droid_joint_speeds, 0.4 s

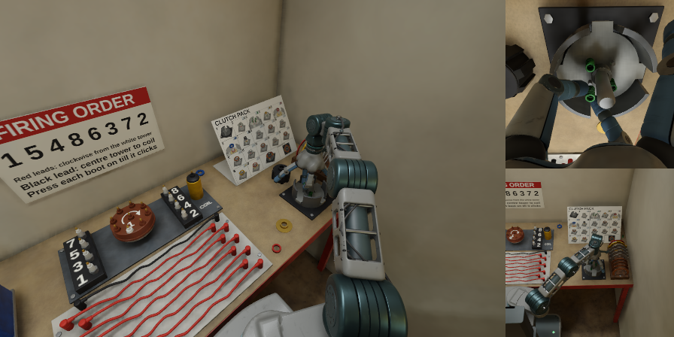R joints 118 -69 58 41 -31 84 -152, 354 -487 937, -1 9 -100, -70 71 7, 11, tips 0 -16 157, 116 0 144, 0 14 157, -116 0 144. Torso joints 585. Base. Camera 4 106 1567, 57 -51 -64, -66 -75 0

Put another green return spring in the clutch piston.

[0.07, -0.07, 0.00, 0.02, 0.04, -0.06, -0.07, 0.95, 0.000, 0.000, 0.000, 0.000, 0.000, 0.000, 0.000, 0.000, 0.000, 0.000, 0.000, 0.000, -0.004, 0.000, 0.000, 0.000]
